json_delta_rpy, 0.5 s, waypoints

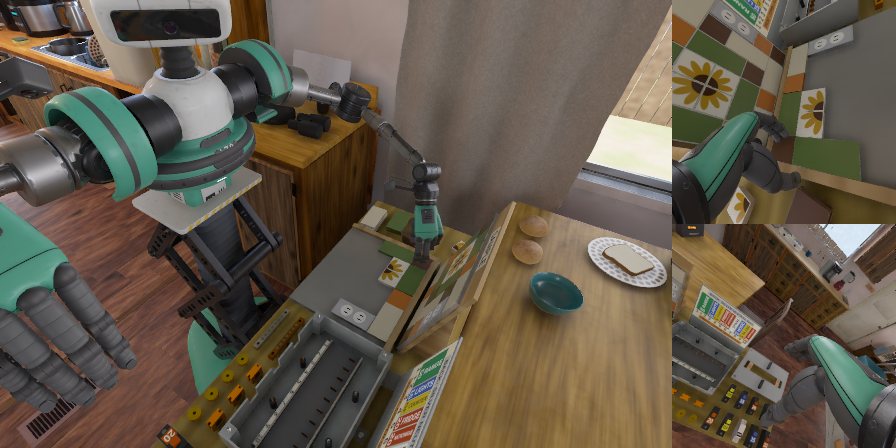R 408 -435 1291, 0 0 -100, 100 0 0, 96, tips 15 -12 123, 21 106 124, 4 106 125, -13 107 122, -28 104 102. L 512 265 854, -6 8 -99, -58 81 10, 57, tips 15 -11 124, 24 -83 125, 6 -83 125, -10 -41 65, -22 -39 59. Base. Camera 680 -458 1556, -39 64 -66, 85 53 2

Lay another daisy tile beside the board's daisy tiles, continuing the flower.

{"right": {"position": {"x": 0.4, "y": -0.4, "z": 0.4}, "rotation": {"roll": 0.3, "pitch": 0.2, "yaw": 0.0}}, "left": {"position": {"x": 58.3, "y": 99.9, "z": -0.1}, "rotation": {"roll": -3.3, "pitch": -3.0, "yaw": 31.4}, "grip": 0.60, "thumb": {"thumb_x": 0.1, "thumb_y": 0.3, "thumb_z": 0.0}, "index": {"index_x": 0.0, "index_y": -0.2, "index_z": 0.0}, "middle": {"middle_x": 0.0, "middle_y": -0.1, "middle_z": 0.0}, "ring": {"ring_x": 0.0, "ring_y": 0.8, "ring_z": 0.7}, "little": {"little_x": 0.8, "little_y": -0.2, "little_z": -0.8}}, "base": {"forward": 0.0, "left": -0.1, "turn_left": 0.0}}
